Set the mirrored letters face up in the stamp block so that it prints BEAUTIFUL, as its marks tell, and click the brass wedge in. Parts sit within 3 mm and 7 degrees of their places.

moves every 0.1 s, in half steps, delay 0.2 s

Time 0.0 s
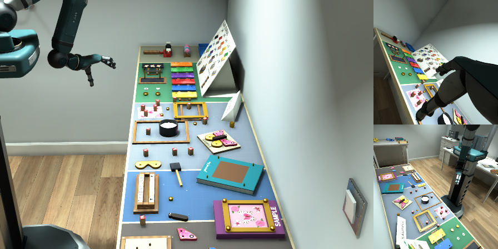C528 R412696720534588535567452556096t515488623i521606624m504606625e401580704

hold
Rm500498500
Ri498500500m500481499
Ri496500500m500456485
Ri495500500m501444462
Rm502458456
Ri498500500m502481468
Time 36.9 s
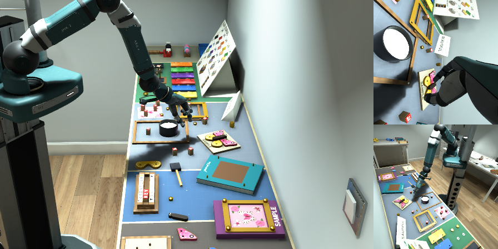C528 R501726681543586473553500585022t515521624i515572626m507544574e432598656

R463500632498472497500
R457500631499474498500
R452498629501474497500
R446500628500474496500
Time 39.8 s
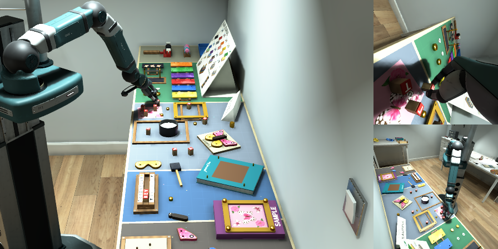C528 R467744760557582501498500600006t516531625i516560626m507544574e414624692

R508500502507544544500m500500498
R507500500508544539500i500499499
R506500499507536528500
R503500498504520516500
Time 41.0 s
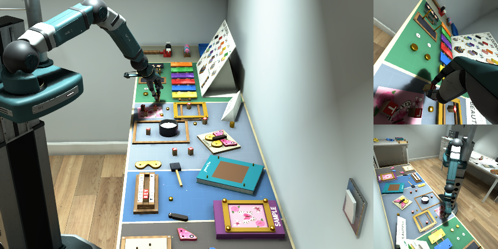C528 R469736759520598492537500593006t515531624i516559625m507544572e415617689

R568468394500520500500
R568488385498522501500
R564498378498522501500
R560500376500522500500
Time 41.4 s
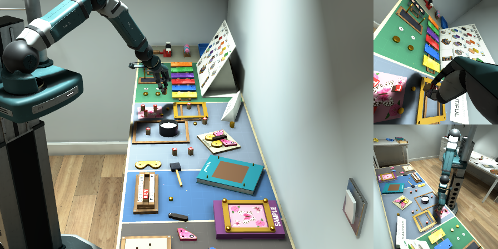C528 R480723741519598490548500588006t515531624i516559625m507544572e420602677

R555500371499522498500
R550500370499524498500
R543500367500524500500
R536500366498524501500
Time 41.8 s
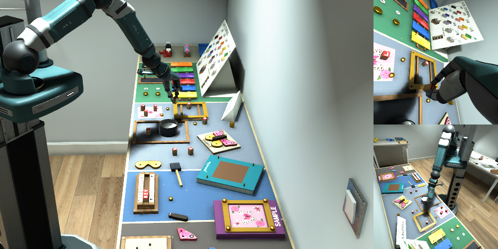C528 R492722716518597487562499579006t515531624i516559625m507544572e426598666

R531500365498524501500
R525500363499524498500
R517500361499524498500
R511500362498524501500
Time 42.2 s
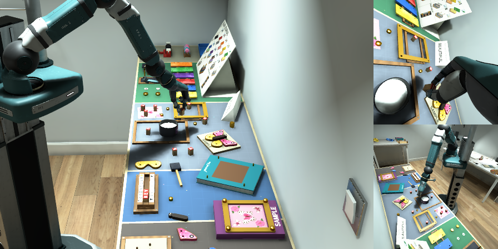C528 R498722690515598484574500567006t515531624i516559625m507544572e430595654

R504498362498526501500
R498500360500526500500
R491500360499526498500
R483500362497526499500
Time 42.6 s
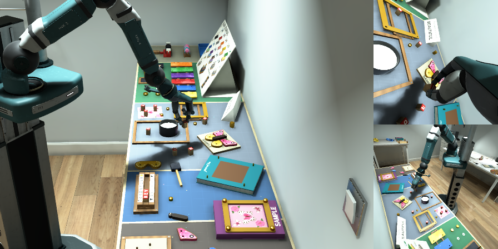C528 R500722666512597481584500555006t515531624i516559625m507544572e432592645

R474500363498526501500
R468500364498528501500
R462500365500528500500
R455500369499528498500
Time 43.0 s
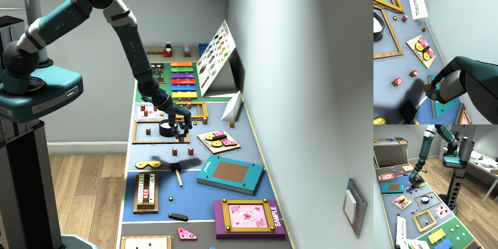C528 R496722639509597479592500538006t515531624i516559625m507544572e433589631

R447500371498528501500
R439500374498528501500
R430502379498530501500
R427506385498530501500
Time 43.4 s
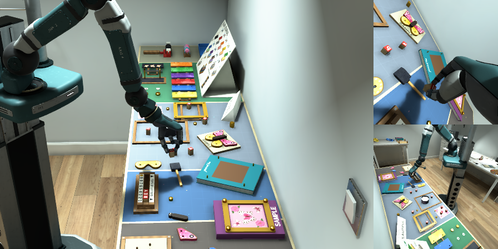C528 R486722610504597477599500517006t515531624i516559625m507544572e430586615

R429528400498526501500
R438552420498522501500
R460562451498514501500
R484556477
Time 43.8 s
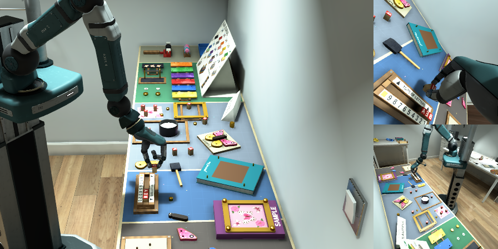C528 R473724591500597477600500499006t515531624i516559625m507544572e427586605

R496534493
hold
hold
hold
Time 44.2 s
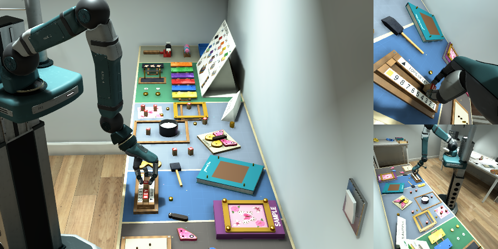C528 R468735585498597476600500493006t515531624i516559625m507544572e432595598

R501504497497498499500
R501508497496496498500
R501512497496498498500
R499512498
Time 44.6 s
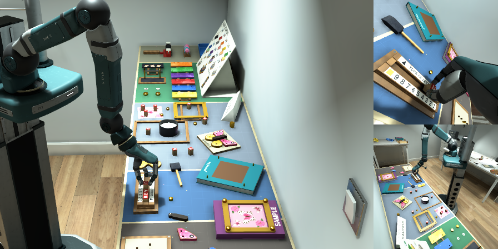C528 R468736584498597476600500494006t515531624i516559625m507544572e432596598

R499512498
R499510498
R500508496
R500506496
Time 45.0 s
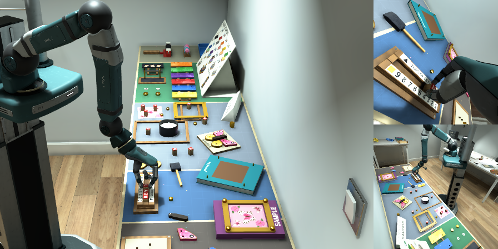C528 R468738584500597474600499495006t515531624i516559625m507544572e434599597

hold
hold
hold
R500502500t500501500i500499500
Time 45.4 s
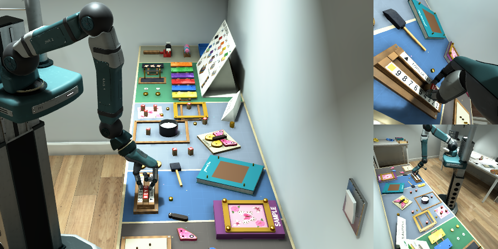C528 R468739583500597474600499494006t515531624i516559625m507544572e434600597

Rt501500500i500499500
R500504500t500498500i500502500
Rt500496500i500504500
R500498500t500492500i500511500m500500501
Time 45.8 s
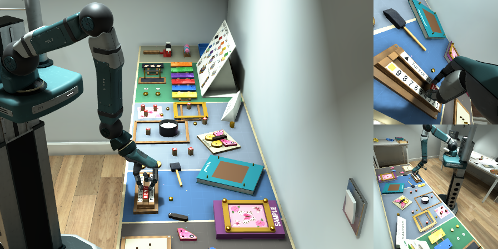C528 R468740583500597474600499494007t516530624i516560626m507544572e435600597

R500492500t500494500i500509500
R500472500t500497500m500500502
R504454507500496500500
R522438534500488500500
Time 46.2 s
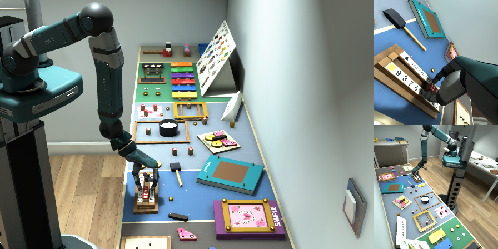C528 R468739583500597474600499494017t515524624i516568625m507544573e434600597

R541438564500480500500
R555456595500474500500
R561480615500468500500
R559496627500466500500
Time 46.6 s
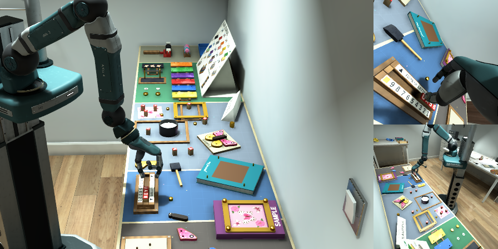C528 R472728590502596474600499502018t515524624i516570625m507544574e430590603

R551500634500468500500
R541502640503468501500
R533502642503468501500
R526502642500468500500
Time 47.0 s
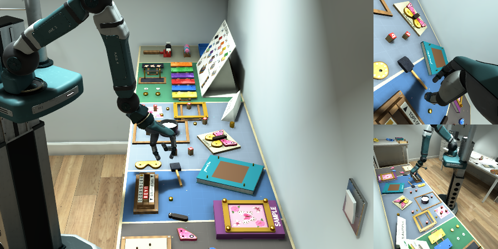C528 R485726617508596475596499527018t515524624i516570625m507544574e433589622

R518500644500468500500
R508500647502468499500
R501500647502470499500
R491502646503470501500
